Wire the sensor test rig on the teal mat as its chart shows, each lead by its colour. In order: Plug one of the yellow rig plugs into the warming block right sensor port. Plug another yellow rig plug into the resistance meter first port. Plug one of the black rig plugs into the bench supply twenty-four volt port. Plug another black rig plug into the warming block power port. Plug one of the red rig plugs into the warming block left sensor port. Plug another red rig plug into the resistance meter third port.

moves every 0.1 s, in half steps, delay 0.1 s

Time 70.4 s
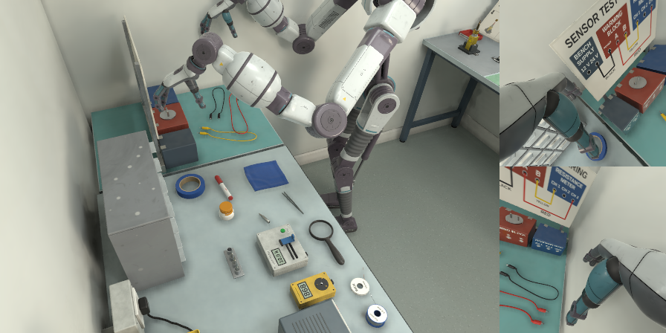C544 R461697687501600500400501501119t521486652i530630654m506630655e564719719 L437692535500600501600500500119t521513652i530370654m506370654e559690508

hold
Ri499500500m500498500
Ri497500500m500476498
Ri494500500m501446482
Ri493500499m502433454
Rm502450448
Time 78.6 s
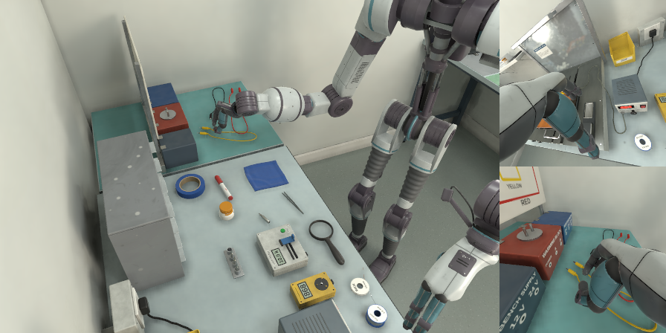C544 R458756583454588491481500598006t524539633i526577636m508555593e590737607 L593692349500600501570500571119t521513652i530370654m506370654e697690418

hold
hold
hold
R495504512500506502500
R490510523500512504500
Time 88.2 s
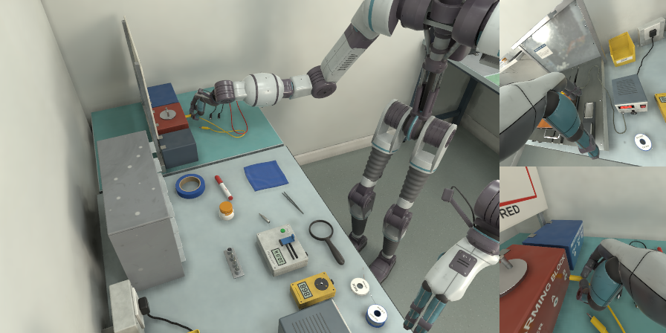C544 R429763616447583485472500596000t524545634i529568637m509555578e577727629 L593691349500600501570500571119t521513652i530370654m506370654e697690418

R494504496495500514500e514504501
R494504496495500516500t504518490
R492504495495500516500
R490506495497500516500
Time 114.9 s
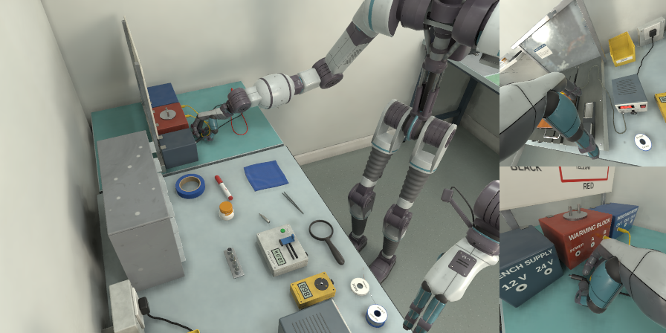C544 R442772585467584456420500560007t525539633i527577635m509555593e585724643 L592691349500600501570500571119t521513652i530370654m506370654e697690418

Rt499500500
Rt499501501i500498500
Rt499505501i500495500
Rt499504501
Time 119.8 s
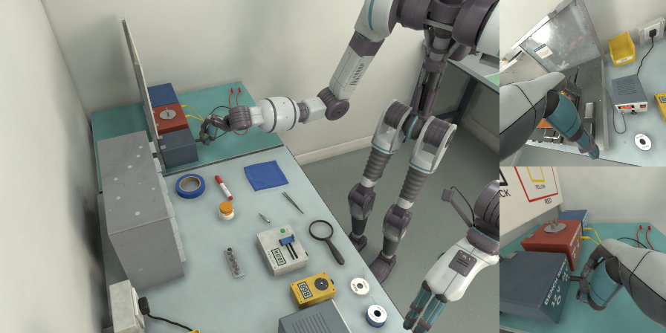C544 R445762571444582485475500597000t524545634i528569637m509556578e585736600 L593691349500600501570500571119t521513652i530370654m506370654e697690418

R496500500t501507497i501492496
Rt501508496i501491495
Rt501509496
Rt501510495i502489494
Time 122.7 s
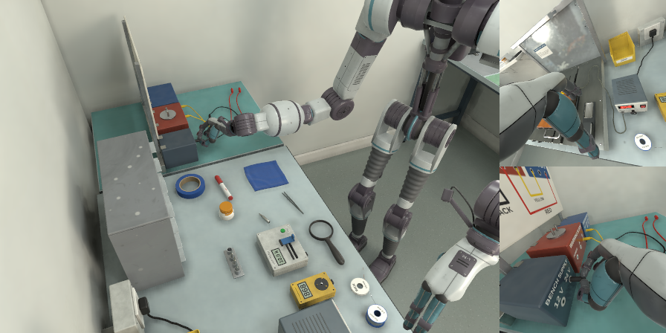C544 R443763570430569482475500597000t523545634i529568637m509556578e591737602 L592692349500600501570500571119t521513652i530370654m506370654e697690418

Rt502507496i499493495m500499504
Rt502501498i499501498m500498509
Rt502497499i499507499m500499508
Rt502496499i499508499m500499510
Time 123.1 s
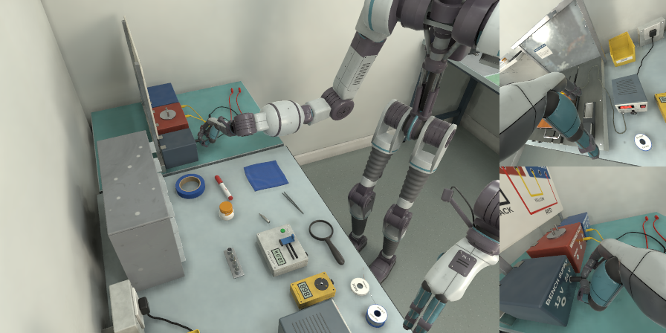C544 R443763570430569482475500597000t523545633i527570635m509554585e591737602 L592692349500600501570500571119t521513652i530370654m506370654e697690418

Rt501496500i499507500m500500506
Rt500498500i499502500m500500506
hold
R502498500500498500500t500499500i500501500
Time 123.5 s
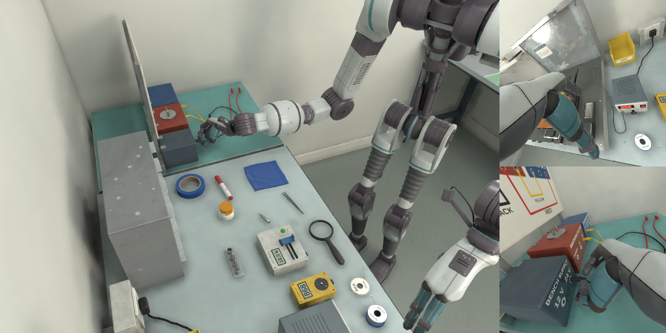C544 R443763570430569482475500597004t524541633i526576635m509554592e591737602 L592692349500600501570500571119t521513652i530370654m506370654e697690418

R507488509500496500500t500498500
R514478521500490498500
R517474543500476496500e517490586
R515474565502464494500e518476634
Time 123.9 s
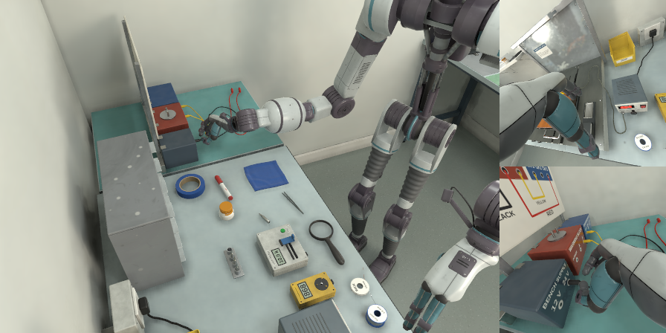C544 R445759574432570476467500594006t524539633i526577635m509554593e594737611 L592692349500600501570499571119t521513652i530370654m506370654e697690418

R511478587504452494500e514454674
R506480599504444494500e506428699
R502486606505440492500e495398710
R500490604505440492500e487380696
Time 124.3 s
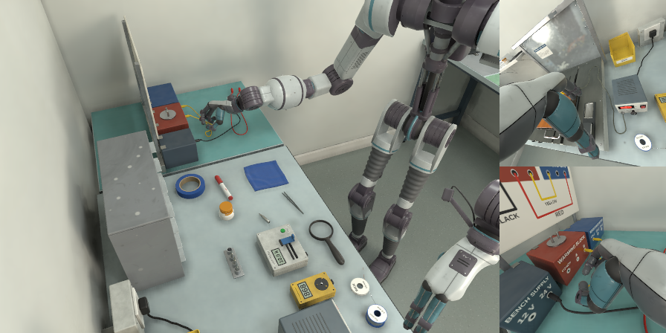C544 R448756593448574457435499576006t524539633i526577635m509554593e595724648 L593692350500600501570499571119t521513652i530370654m506370654e697691418

R496492602504442494500e481374667
R496502600506444494500e479376639
R493504588506450496500e471380612
R490500575504456498500e455380591
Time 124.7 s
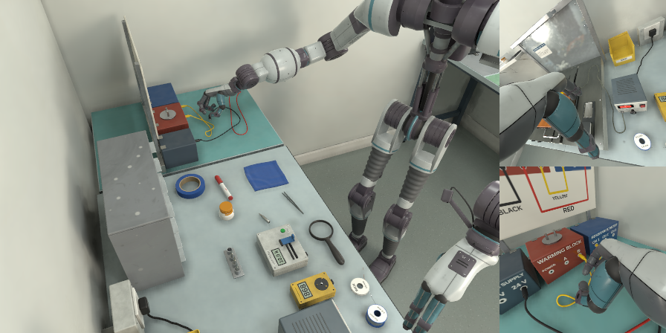C544 R448756612471578445411499546006t524539633i526577635m509554593e591699677 L592692350500600501570500571119t521513652i530370654m506370654e697691418

R493506568504460496500e446376578
R496510554504468498500e447390558
R493504536502478500500e447404540
R498506528502482498500e441402531
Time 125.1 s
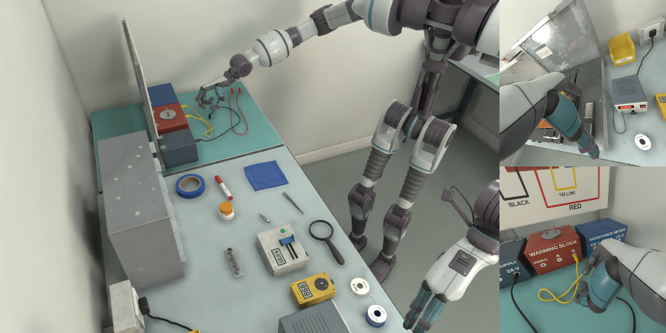C544 R448758622485580442403499525006t524539633i526577635m509554593e581677690 L592691349500600501570500571119t521513652i530370654m506370654e697690418

R498508524502484498500e428390524
R494506528504486500500e437412513
R493512532506486498500e476468502
R496508528504482498500e513528493
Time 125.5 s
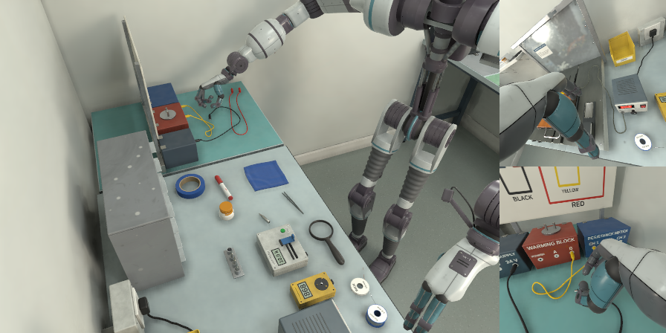C544 R447759628492582443401499514006t524539633i526577635m509554593e571661693 L592692349500600501570500571119t521513652i530370654m506370654e697690418

R498512530502476500500e530580478
R495516534504470500500
R496520526504470500500
R497522516504476500500e497554468
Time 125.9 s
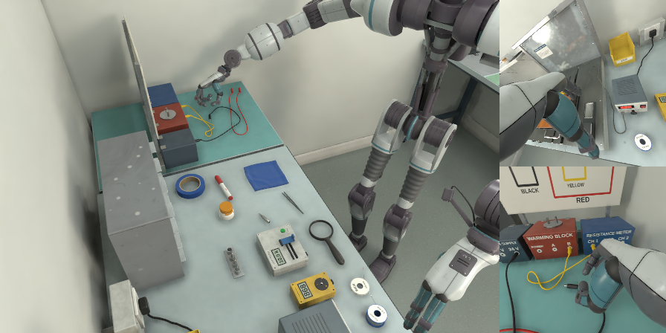C544 R447762634503583444400500495006t524539633i526577635m509554593e575677687 L593691350500600501570500571119t521513652i530370654m506370654e697690418

R497518508502486500500e498538476
R500506502
hold
hold
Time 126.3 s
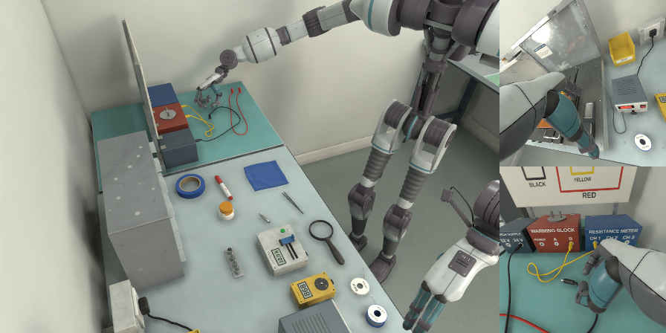C544 R447765635506583445401500488006t524539633i526577635m509554593e575682684 L592691349500600501570500571119t521513652i530370654m506370654e697690418

hold
hold
R501506488
R504510478
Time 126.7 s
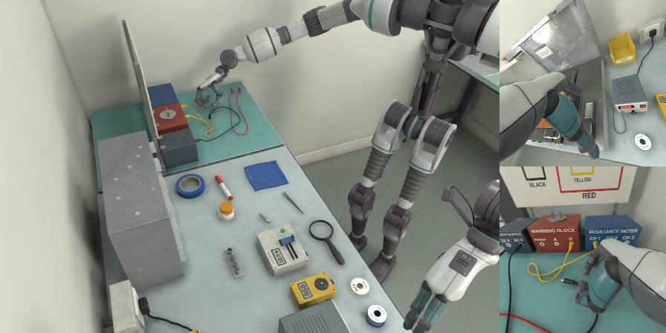C544 R448765635506583445401500489006t524539633i526577635m509554593e575681684 L592691349500600501570500571119t521513652i530370654m506370654e697690418

R504518472
R504524474502498502500
R502528480
R501528490500500500500
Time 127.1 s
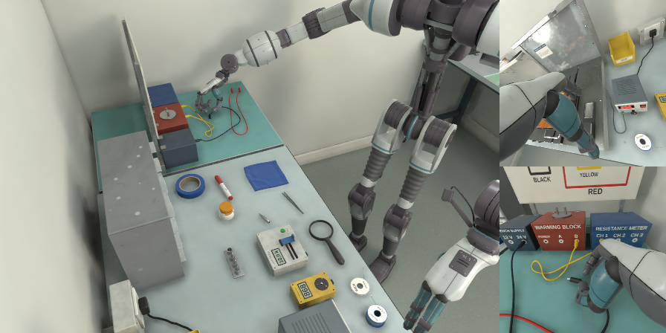C544 R448770629506584446401499487006t524539633i526577635m509554593e574684682 L593691349500600501570500571119t521513652i530370654m506370654e697690418

R500520498
R502514500
hold
hold
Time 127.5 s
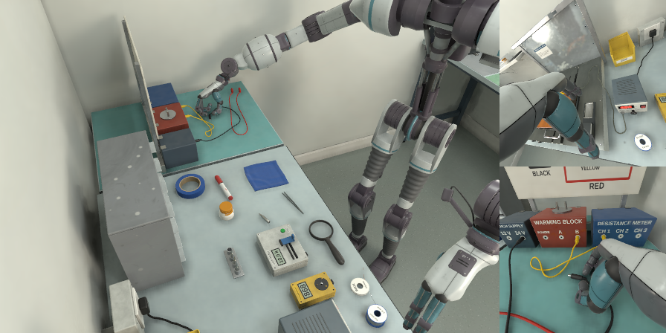C544 R448772629506584446401500488006t525539633i526577635m509554593e574686681 L593691349500600501570500571119t521513652i530370654m506370654e697690418

Rt499502501i500498500
Rt499505501i500495500
hold
Ri500495500
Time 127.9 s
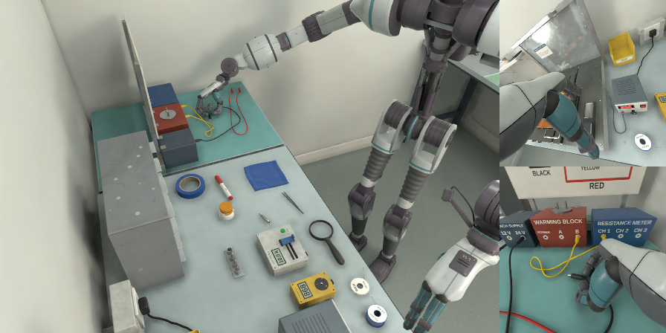C544 R449772629506584446401500488001t525542633i527574636m509554593e574686681 L593692349500600501570500571119t521513652i530370654m506370654e697690418

Rt499503500i501495500
Rt499503500i501495500
Rt499503500i501495500
Rt499504500i500501500
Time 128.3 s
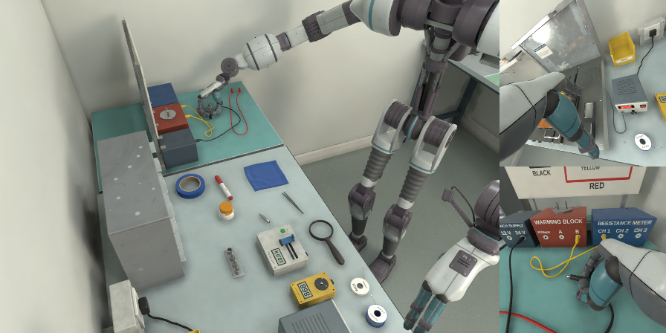C544 R449772629506584446401500488000t525544633i528569636m509554593e574686681 L593692349500600501570500571119t521513652i530370654m506370654e697690418

Rt499502499i500497498
Rt500506497i501493496m500500497
Rt500508496i502489495m500499496
Rt500510495i502489494
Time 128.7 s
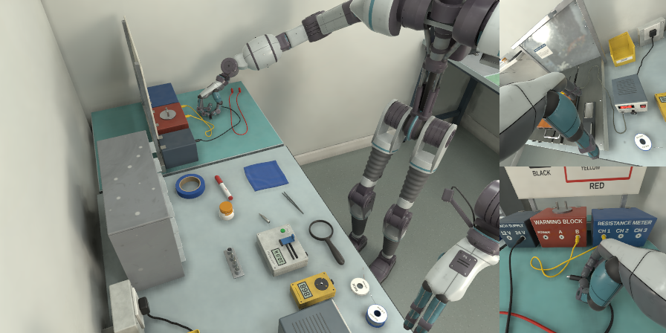C544 R448772629506584446401500488000t525545633i527569636m509554591e574686681 L593691349500600501570500571119t521513652i530370654m506370654e697690418

Rm500500496
Rm500500496
Rm500500496
Rm500500496
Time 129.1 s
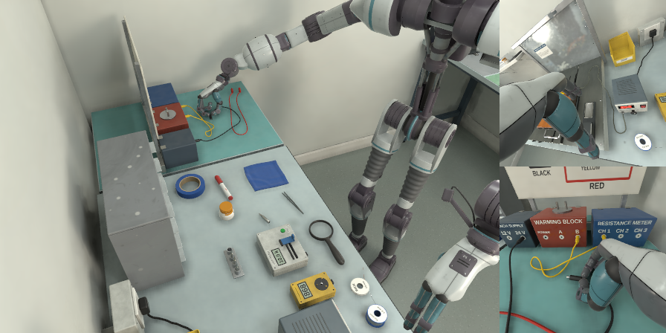C544 R448772629506584446401500488000t525545633i527569636m509553586e574686681 L593691349500600501570500571119t521513652i530370654m506370654e697690418

hold
Rm500500496
R500496500
R500486498m500501497
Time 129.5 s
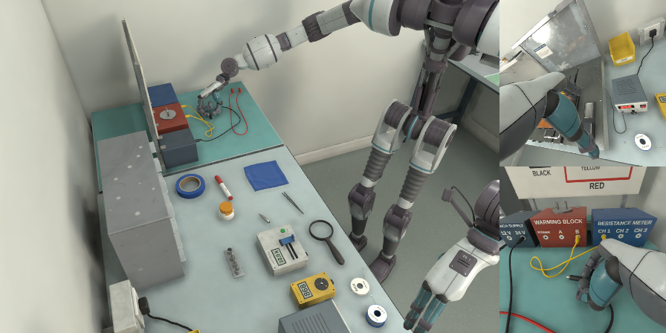C544 R449772629506584446401500488000t525545633i527569636m509554581e574686681 L593692349500600501570500571119t521513652i530370654m506370654e697690418

R501466492500508500500t501508496i502490494m500501498e502458528
R503454486500516500500t500505498i501493497m500501498
R505460484500520500500m500501498
R507476485500520500500t501506497i502493496
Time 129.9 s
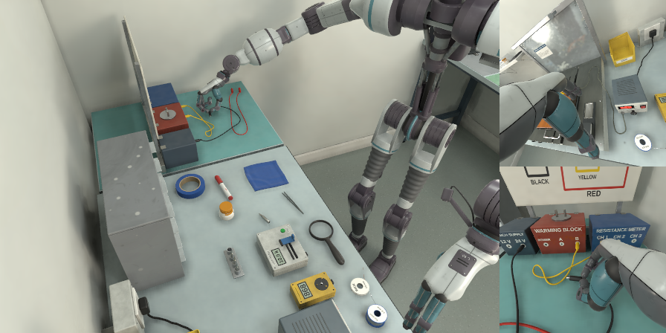C544 R448764627501584446400500497000t524545633i527568637m509555579e574675688 L593691349500600501570500571119t521513652i530370654m506370654e697690418

R505484482500520500500t501507497i502492495e480440523
R506486480498518498500t501508496i502491494e493460515
R506484480498518500500t501510495i502490494e509490509
R507488483498522500500i502489493e544546497
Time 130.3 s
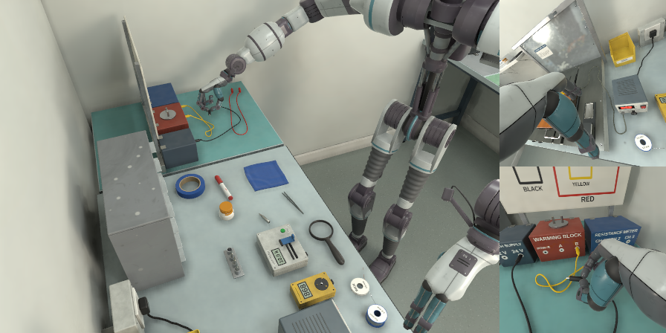C544 R449761623494584446401500511000t524545633i528568637m509555578e572666692 L592692349500600501570499571119t521513652i530370654m506370654e697690418

R506484478498526500500i502490494e572602474
R504484474500530500500t501508496i501491495e580630456
R506494474502534500500t501509496i501490494
R503488462500542502500t501510495i501489493
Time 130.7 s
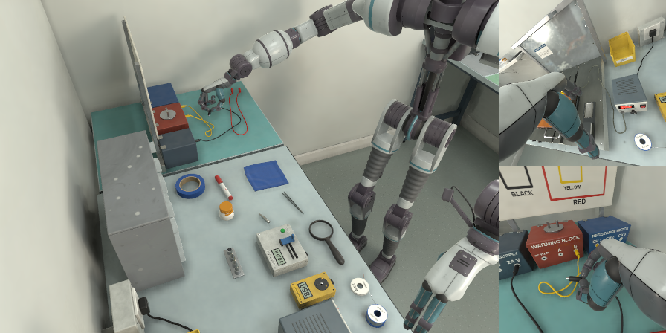C544 R450759619483584448405500531000t524545633i528568637m509555578e587689684 L593692350500600501570499571119t521513652i530370654m506370654e697691418

R503490456500548500500
R506496452500552500500
R504500450502552500500e531618366
R500502448502552500500e515598365
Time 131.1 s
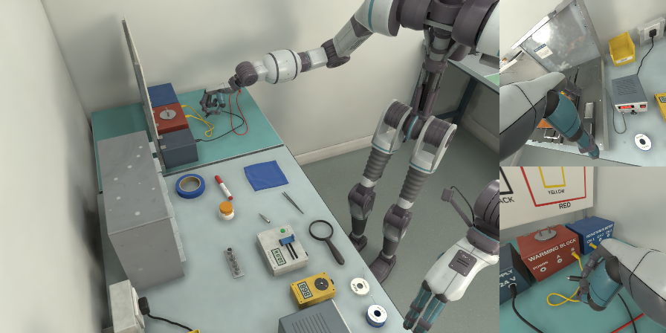C544 R450757609465583456422500562000t524545633i527568637m509555578e597717659 L593691349500600501570500571119t521513652i530370654m506370654e697691418

R498506450502552500500
R496510448500550500500
R492514447500550498500
R486516445502550498500e469544361
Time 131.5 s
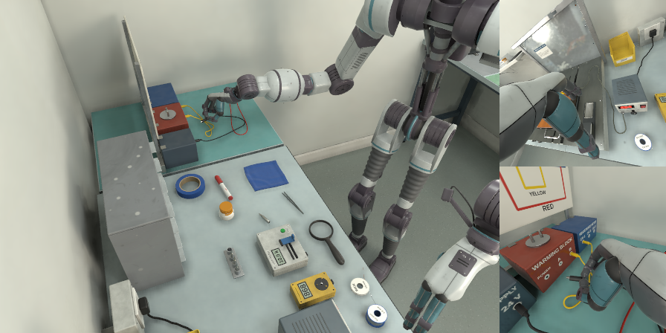C544 R448758600452583471449501586000t524545633i527568637m509555578e596732631 L592692350500600501570499571119t521513652i530370654m506370654e697690418

R480516448502544498500
R475518456502532498500
R474514468502520500500
R479510482t501509496i502491495
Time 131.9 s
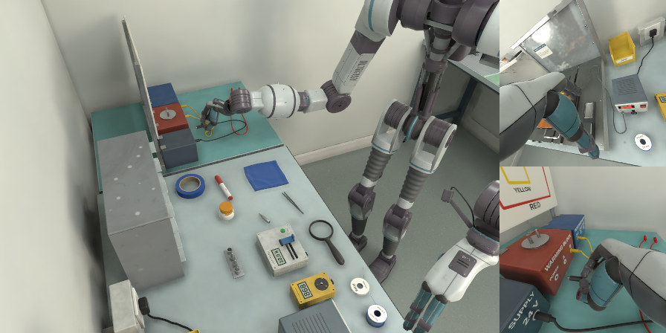C544 R443761592446583484471500596000t524545633i527568637m509555578e589736610 L592692349500600501570499571119t521513652i530370654m506370654e697690418

R489506493t501508496
R496504498500500498500t501505498i501494497m500501500
R498500498
hold
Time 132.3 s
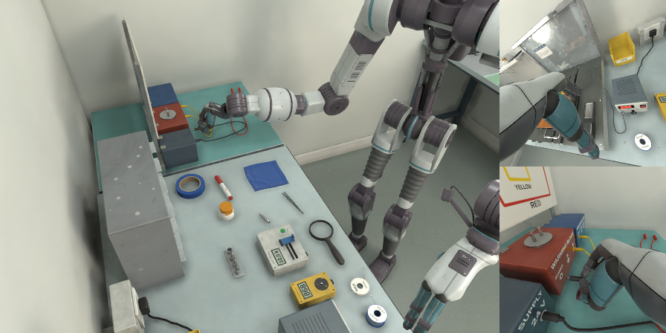C544 R442762591447583485472500596000t524544634i527568637m509556578e587736609 L593691350500600501570500571119t521513652i530370654m506370654e697690418

hold
hold
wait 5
R494502500500504500500
R488504497500506500500
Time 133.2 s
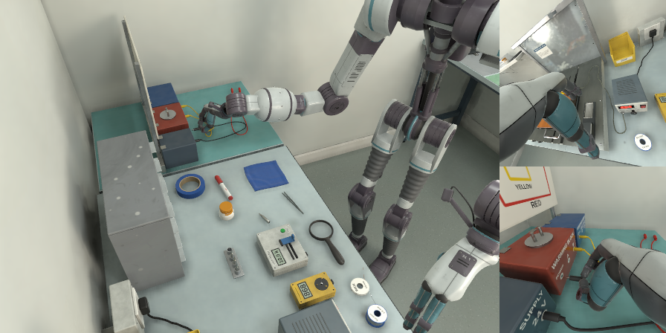C544 R441762591447583485473500596000t525544634i527568637m509556578e586736608 L592691349500600501570500571119t521513652i530370654m506370654e697690418

R486502497
R490504497500502500500
R492500497
R492500497
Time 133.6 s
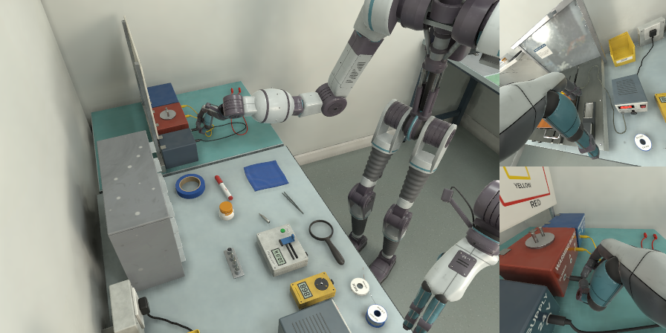C544 R439763590446583486475500597000t525544634i527568637m509556578e584735606 L592692349500600501570499571119t521513652i530370654m506370654e697690418

R492498497
R494500498
Ri501494496
Rt501506497
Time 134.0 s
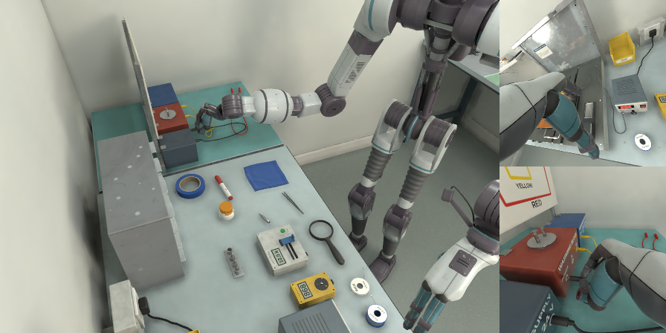C544 R438762590446583486475500597000t524544634i527568637m509556578e583735605 L593691349500600501570500571119t521513652i530370654m506370654e697690418

Rt501508496i502492495
Rt501509496i502491495
Rt501510495i502490494
Rt501511495i502489494
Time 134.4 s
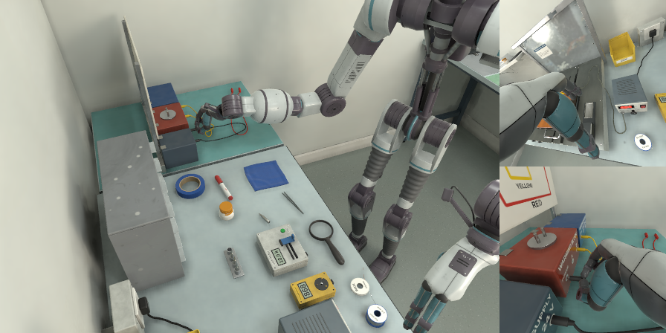C544 R438762590446583486475500597000t524545634i527568636m509556578e583735605 L593691349500600501570500571119t521513652i530370654m506370654e697690418

hold
hold
R498502498497500508500t502515492i503484490m500499501
R498502498495500514500t503518491i504482489e517502509
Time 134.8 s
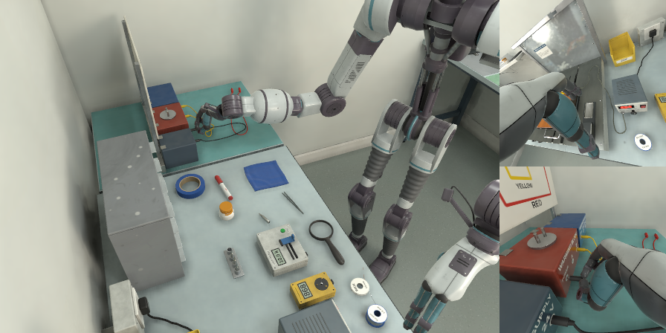C544 R438762590445582486475500597000t524545634i528569637m509556578e584735605 L592691349500600501570500571119t521513652i530370654m506370654e697690418

R498504498495500518500t503518490i504482488
R496504498494500520500t502516491i503483489
R494508498494500520500t503517491i504482488m500501499
R492504495495500518500t503516492i504482489
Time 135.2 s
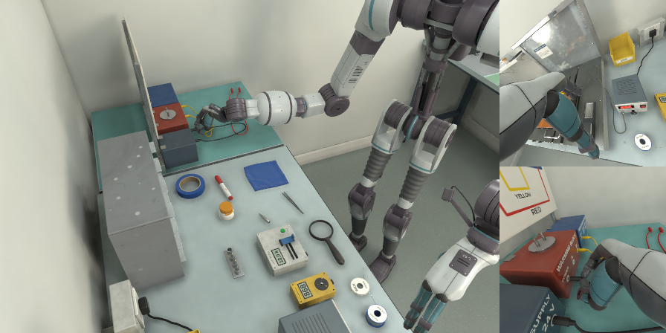C544 R437763589435574483475500597000t523546633i527569637m509556579e589736607 L593691350500600501570500571119t521513652i530370654m506370654e697690418

R490500495497500512500t503517491i504482488
R487500493500500506500i504481488
R485500493
R483500491t504518491
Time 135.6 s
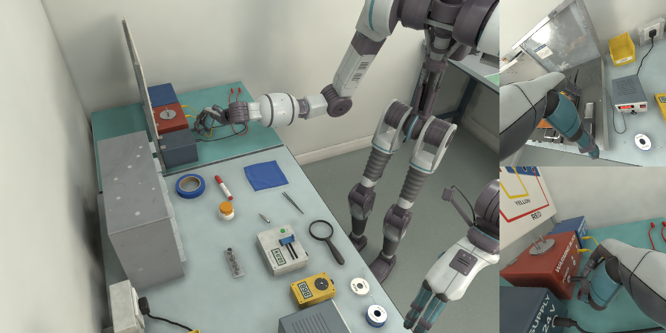C544 R436763589431570482475500597000t522546633i527569637m509556578e590737606 L593691350500600501570500571119t521513652i530370654m506370654e697690418

R483500489
R485500487
R487500489
R490500495
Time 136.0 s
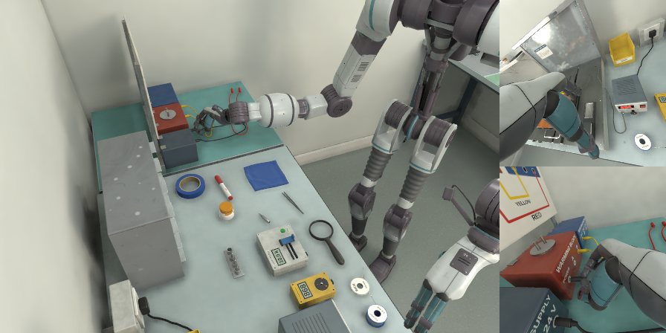C544 R436763589430569482475500597000t523546634i527569637m509556578e590737606 L593691350500600501570500571119t521513652i530370654m506370654e697690418

R496502500
R502502500
hold
hold
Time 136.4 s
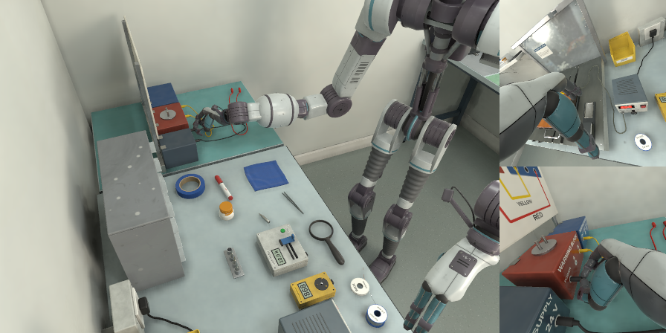C544 R436763589430570482475500597000t523546634i527569637m509556578e590737606 L593691349500600501570500571119t521513652i530370654m506370654e697690418

R500500500t503516491i503483489m500499502
Rt502508495i502492494m500499506
Rt501499498i499503497m500500509
Rt500496499i499507498m500499512
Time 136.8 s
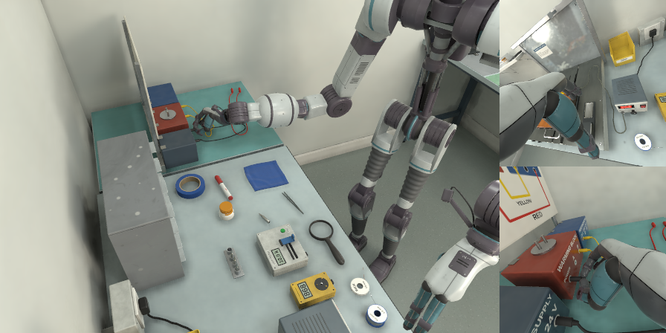C544 R436763589431570482475500597000t524545634i528569636m509555584e590737606 L592692349500600501570499571119t521513652i530370654m506370654e697690418

Rt500495500i498507499m500499509
hold
Rt500498500i499501500
hold
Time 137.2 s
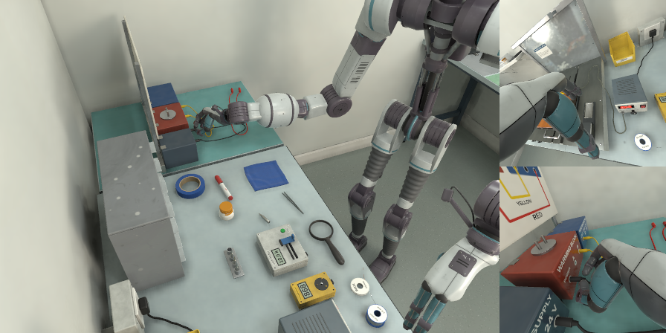C544 R436763589431570482475500597004t524541633i526576635m509554592e590737606 L593692349500600501570500571119t521513652i530370654m506370654e697690418

R506496504500502500500t500498500i500501500
R515486513500506500500e508502507
R528476530500516498500t500499500e510502505
R538474553500530496500e501498518
R542476574500544494500e496498506
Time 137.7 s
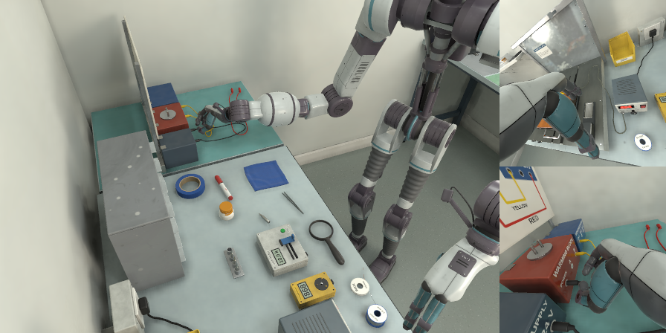C544 R440760594430570487483500598006t524539633i526577635m509554592e592737608 L592692349500600501570499571119t521513652i530370654m506370654e697690418

R547482592501554492500e493502483
R548486600499558492500e488500475
R548492606499560490500e479496484
R545494610499560490500e471494484
